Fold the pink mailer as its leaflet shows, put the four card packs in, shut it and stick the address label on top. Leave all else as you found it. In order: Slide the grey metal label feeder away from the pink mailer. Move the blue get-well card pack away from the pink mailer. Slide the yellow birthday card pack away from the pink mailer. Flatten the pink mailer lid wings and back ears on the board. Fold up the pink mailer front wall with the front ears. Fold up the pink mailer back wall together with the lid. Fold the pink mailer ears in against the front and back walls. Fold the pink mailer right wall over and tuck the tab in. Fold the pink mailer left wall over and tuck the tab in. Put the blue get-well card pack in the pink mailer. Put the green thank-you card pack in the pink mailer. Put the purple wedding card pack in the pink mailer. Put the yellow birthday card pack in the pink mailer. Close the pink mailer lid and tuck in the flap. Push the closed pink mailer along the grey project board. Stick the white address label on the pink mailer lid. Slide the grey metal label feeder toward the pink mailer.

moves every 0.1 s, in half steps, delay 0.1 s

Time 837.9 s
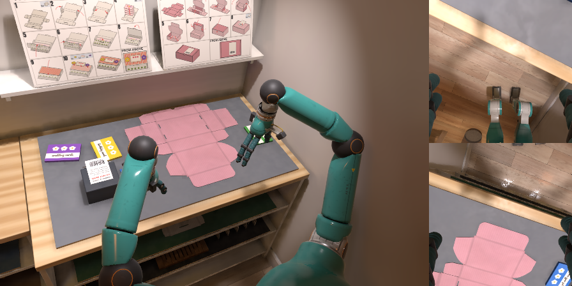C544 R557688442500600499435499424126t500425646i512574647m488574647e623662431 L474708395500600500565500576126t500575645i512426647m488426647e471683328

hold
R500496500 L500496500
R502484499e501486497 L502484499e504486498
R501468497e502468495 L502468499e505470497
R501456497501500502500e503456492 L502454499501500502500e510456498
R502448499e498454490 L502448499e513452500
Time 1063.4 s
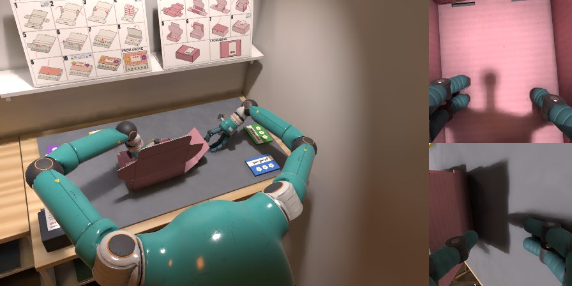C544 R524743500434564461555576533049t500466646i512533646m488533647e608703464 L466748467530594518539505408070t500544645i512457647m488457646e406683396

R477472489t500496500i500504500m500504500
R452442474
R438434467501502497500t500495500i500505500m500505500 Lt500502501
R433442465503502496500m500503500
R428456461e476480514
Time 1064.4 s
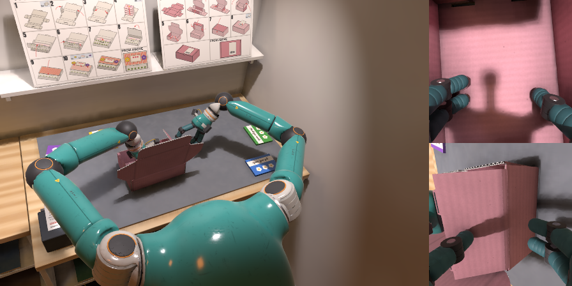C544 R494728482439570464560571536057t500463645i512537646m488537647e597697470 L466748466530594518539505408070t500544645i512457647m488457646e406683396

R468534484515500475500t500512498i500491499m500491499 Lm500495502
R484532494518500472500t500511498i500490499m500490499
R492536497519500469500t500506499i500495500m500495500
R492544497520500466500t500500501i500499500m500499500 L499524498
R495544498519500469500
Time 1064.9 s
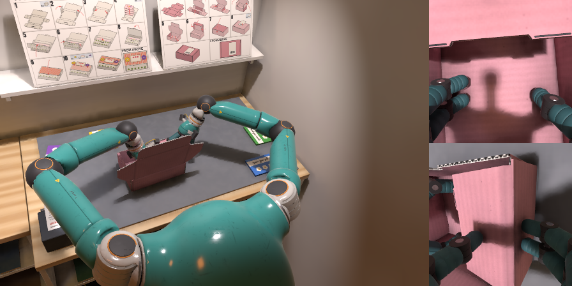C544 R489737479458588476575548545041t500472644i512530646m488530646e586693473 L466748466529594518539505408070t500544646i512457647m488457647e406683395

R498540501514500473500 Lm500494501
R504534503511500477500t500504499i500496500m500496500
R505526506509500482500 Lm500494500
R508518507506500489500t500504499
R509512509504500494500t500503500i500497500m500497500
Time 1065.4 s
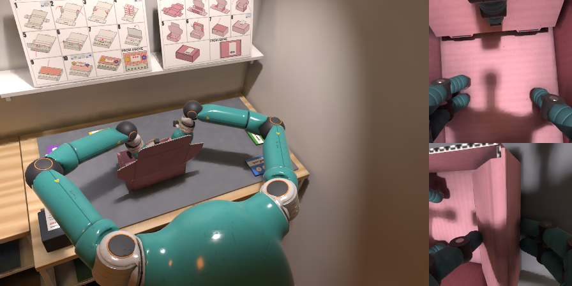C544 R490745479477596487583526549038t500473644i512528646m488528646e576691474 L466748466530594518539506408070t500544646i512457647m488457647e406683395

R509508509503500496500t500504500i500497500m500497500
R508506507t500506500i500496500m500496500 Lm500495500
R508504507t500507499i500496500m500496500
R506504508t500508498i500495499m500495499
Rt500509498i500495499m500495499
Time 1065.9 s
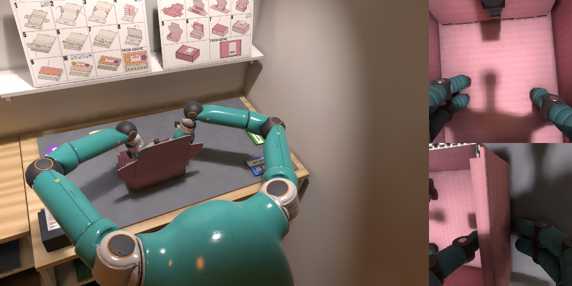C544 R492746480479597488583524550032t500475645i512523645m488523646e577691474 L466748466530594518539505408070t500544646i512457647m488457646e406683396

Rt500510497i500495499m500495499
Rt500511497i500495499m500495499
R504504505t500512497i500495499m500495499
Rt500513496i500495499m500495499
Rt500514496i500495499m500495499
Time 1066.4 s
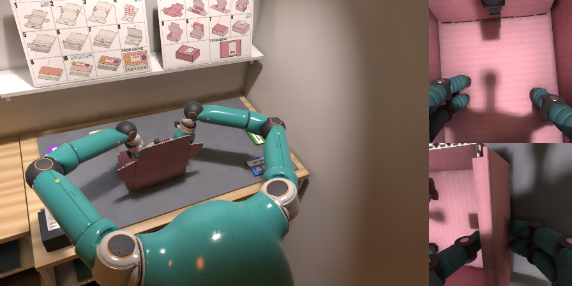C544 R492746480479597488583524550022t500478644i512517644m488516644e577691474 L466748466530594518539505408070t500544646i512457647m488457646e406683396

R499502503500500500500t500515495m500496499 L499502503500500500500m500496501
Ri500496499m500496499 Lt500503500
Rt500514496i500495499 Lt500502500
Rt500513496m500494499 Lt500499500
Rt500512496i500494498 Lt500499500m500499501
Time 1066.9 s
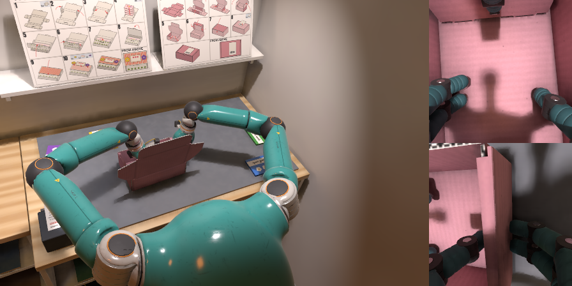C544 R492746481479597488583524550020t500480644i512517645m488516644e577691474 L467748467530594518539505408073t500546646i512457647m488454647e406683396

Ri500493498 Lt500495500i500504500m500503500
R502502499m500493498 Lt500488499i500509499m500509499
R503502501497502499500 Lt500482497i500514498m500514498
R505504502 Lt500486498i500509499
R505504502 Lt500506500i500495500m500500501
Lt500514502i500489501m500492501
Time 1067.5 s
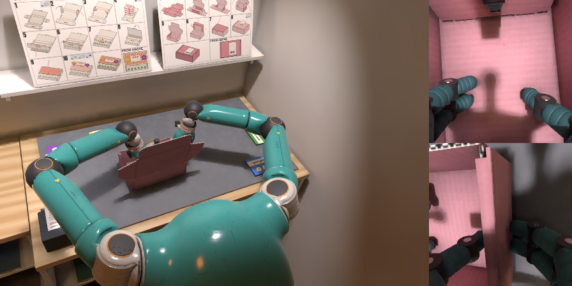C544 R492746481479597487584524549020t500480645i512516645m488516645e577691474 L466748467530594518539505408047t500530644i512468646m488464646e406683395

Lm500489501
Lm500489500
Lm500491500
Lt500502500m500495500
Lt500502500m500501500
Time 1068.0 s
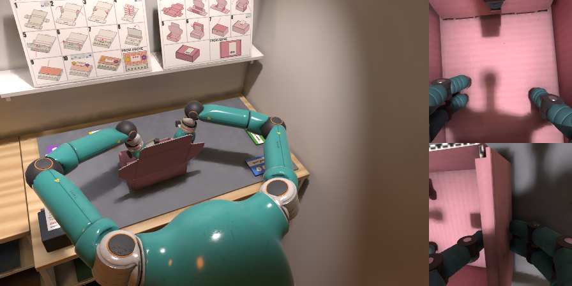C544 R492746481479597487584524549019t500480645i512516645m488516645e578691474 L466748467530594518539505408069t500543646i512458647m488454646e406683395

L500482500t500511500i500492500m500496500
L498438501t500512499m500497500
Rt500513495i500493498m500493497 L496400502t500508500
L492390502501500497500t500502500
Rt500515495i500491498m500491497 L481406498501500493500t500504500i500493500m500494500
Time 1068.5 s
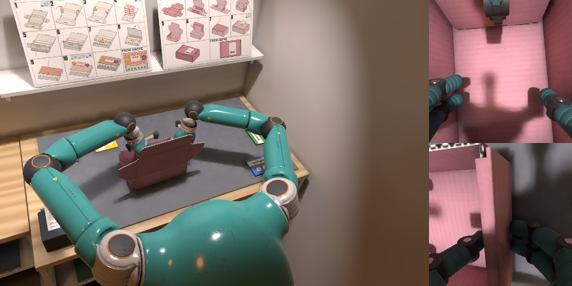C544 R492746481479597487584524549019t500480645i512516645m488516645e578691474 L466736467530594518539505408085t500553645i512451647m488450647e406678395

L464436488505498487500t500513500i500485500m500486500e472476460
L450466484507496481500t500516501i500480500m500480500e458500444
L443484483508494479500e455512437
L444496480508494479500t500508500e458524440
L445496482509494478500t500505499e463524440
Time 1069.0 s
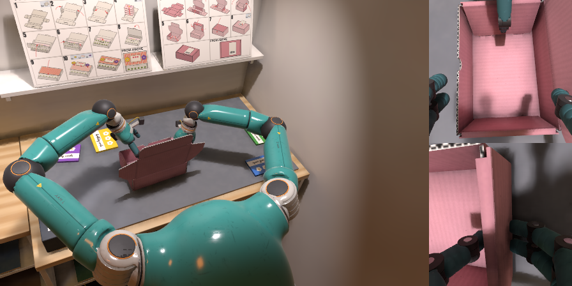C544 R493746481479597488584524549019t500480645i512516645m488516645e578691474 L456720464541588523542504410119t500568646i512431647m488432647e398674384

L445498482509496476500t500503499e467524440
L442496481509496478500t500501499e472518440
R500504500 L444502480508494479500e476520445
L446502479507494477500e480522448
L450510479509496478500t500507498i500493498m500493498e482524449
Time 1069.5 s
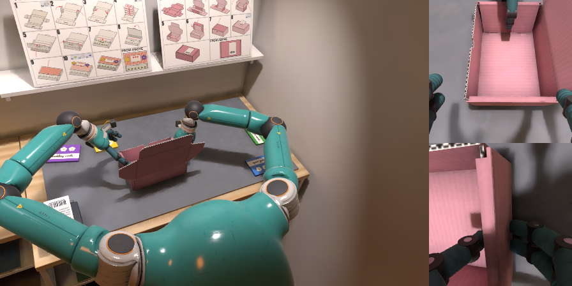C544 R493746481479597488584524549019t500480645i512516645m488516645e578691474 L441719459557575533548502412125t500572645i512429647m488429647e390680367

L459520479509496481500t500515493i500486493m500485493e486522451
L473528480508498483500
L483532482506500489500m500491495
L491534485505500491500
L493534486505500491500i500498499
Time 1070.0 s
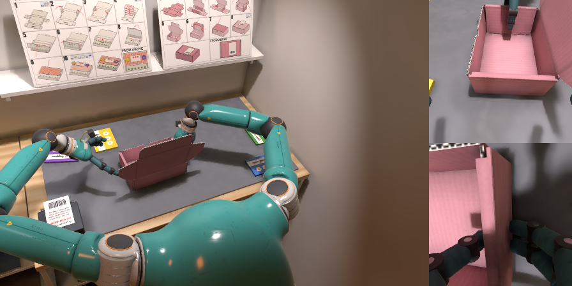C544 R493746481479597488584524549019t500480645i512516645m488516645e578691474 L432724453568563539550500413126t500585639i512416641m488416641e386686356

L496536486505500491500
L501538488505500491500t500508494i500491494m500491494
Rt500508497i500495498m500495498 L512538492505500491500t500510492i500489492m500489492
R499500498t500501500i500499500m500499500 L522534499503500492500i500490493m500490493
R496500497t500499500i500501500m500501500 L527530505504500494500
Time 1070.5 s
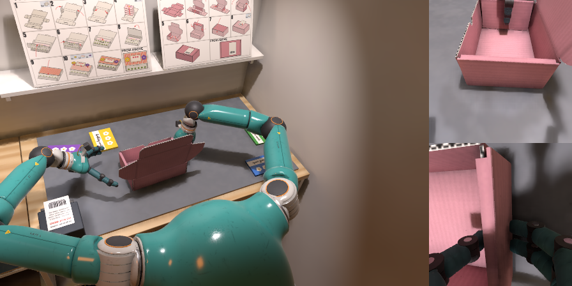C544 R493746481479597488584524549019t500480645i512516645m488516645e578691474 L432734450572555542550500413126t500592634i512409636m488409636e385692351

R496500497t500498500i500503500m500503500 L528526509504500494500
R496496497497500504500t500499500i500501500m500501500 L534522511502500495500
R496488495495500509500t500499500i500502500m500502500 L538518515503500496500
R496486497494500511500t500497500i500503500m500503500 L545512521
R497492499t500497499 L547506524
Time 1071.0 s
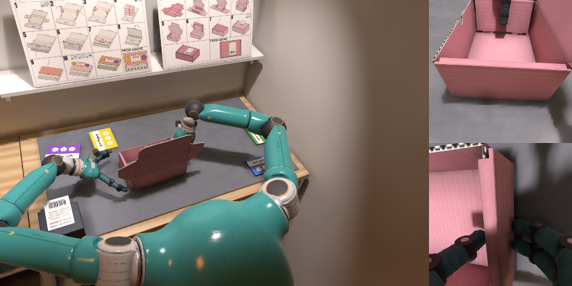C544 R492744480477596486583527548026t500476646i512520646m488520645e579691474 L441740453575550543550500413126t500596630i512405633m488404633e386698354

R500498500499500503500i500502500m500502500 L539500522t500493506i500508505m500508505
L519500513t500489509i500512508m500512508
Rm500500499 L504498503t500489509i500512508m500512508
Rt500499500i500501501m500502501 Lt500488508i500505503m500511507
Rt500503500i500498500m500498500 L496498497499500498500t500499500i500501500m500501500
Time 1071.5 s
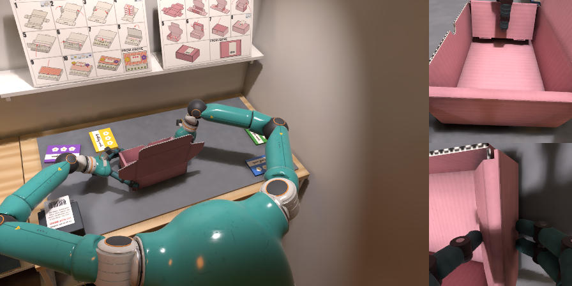C544 R492743480474595484582531548035t500472645i512524646m488524646e580691474 L448740457575550543550500413126t500589637i512413638m488413639e388700359

Rt500507499i500494499m500495500 L496498497t500497501i500503501m500502500
Rt500512497i500490497m500490498 L496498497t500500499i500504502m500500499
L496498497t500495503i500506504m500503502
Rt500507499i500493499m500494499 L497496499t500494503m500503502
Rt500502500i500496500m500497500 L497496499t500493504i500506504m500504503
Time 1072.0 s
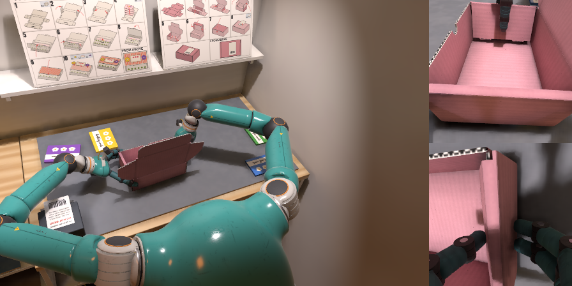C544 R492743480474595484582531548026t500478644i512521645m488521645e580691474 L447740456575549543550500413126t500585639i512415639m488417641e387700358

Rt500499501i500498500m500499500 L497498499i500507503m500504502
Rt500498501i500499500 Lt500493503i500508503m500505502
Rm500501500 Lt500492504i500508504m500506503
Rt500499500i500501500 Lt500491504i500507504m500507503
Rt500499500 Lt500490504i500507504m500507503
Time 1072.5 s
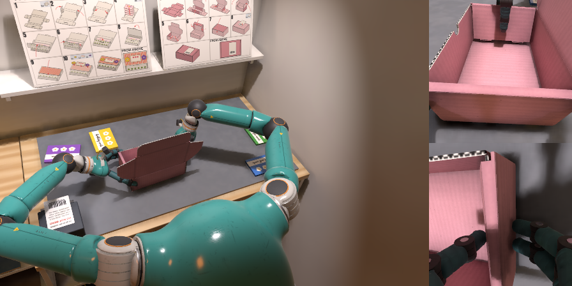C544 R491743480474595484582531548028t500476645i512521646m488521646e580691474 L447739456575549543550500413126t500582640i512417641m488420642e387700358

Lt500490504i500509504m500508503
Lt500489505i500510505m500509504
Lt500489505i500511505m500510504
Lt500488505i500511505m500511504
hold
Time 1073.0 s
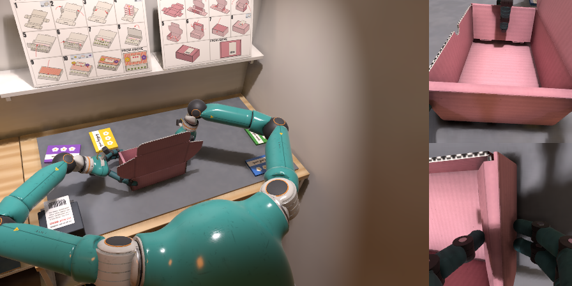C544 R491743480473595484582531548030t500474645i512522646m488522646e580691474 L447739456575549543550499414126t500581641i512418641m488421643e387700358

Rm500500501
R499500498
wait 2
R502504499501500497500
R502508499504502494500t500503499i500496499m500497499
R504510500504502494500t500509498i500492498m500493498
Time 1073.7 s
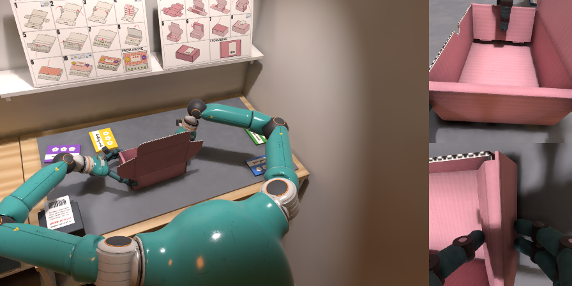C544 R492743480474595485582530548031t500474645i512522646m488522647e580691474 L447739456575549543550499413126t500581641i512418641m488421643e387700358

R504510500504500494500t500515495i500489497m500489496
R507510501502500495500t500515495i500490497m500490496
R505508502t500514495i500490497m500490497
R508506503501500497500i500491498
R509506505m500492498
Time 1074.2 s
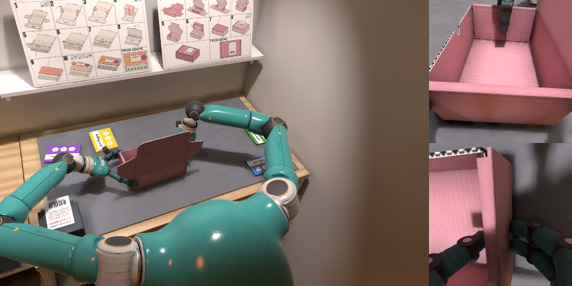C544 R492745480478597487584525548019t500480644i512516645m488516645e579691474 L447739456576549543550499413126t500581641i512418641m488421643e387700358

R510508506
R512508507
hold
Li500509504m500511505
Lt500488505m500512504
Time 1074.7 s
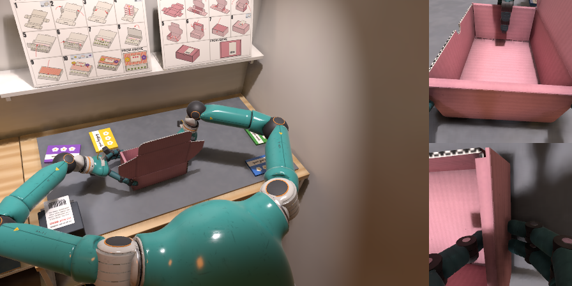C544 R494745481479597488584525548018t500479644i512515645m488515645e580691474 L447739456576549543550499413126t500581641i512419642m488421643e387700358

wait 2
R499504498504500494500t500507498i500497499m500497499
R496500495507502488500t500501500i500499500m500499500
R495504494509502478500t500498500i500501500m500501500
R493510494515500471500t500497500i500502500m500502500 Li500507503m500511505
R491512495518500467500t500496500i500503500m500503500
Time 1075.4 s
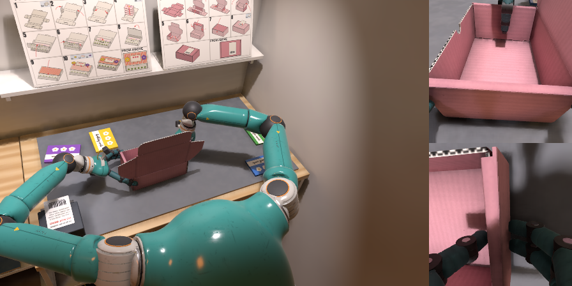C544 R494745480487599492586515548021t500478645i512516645m488516645e575689475 L447739456575549543550499413126t500581641i512419642m488422643e387700358

R494512496519500469500
R496508497511500481500i500502500m500502500
hold
hold
Rt500498501i500498501m500498501
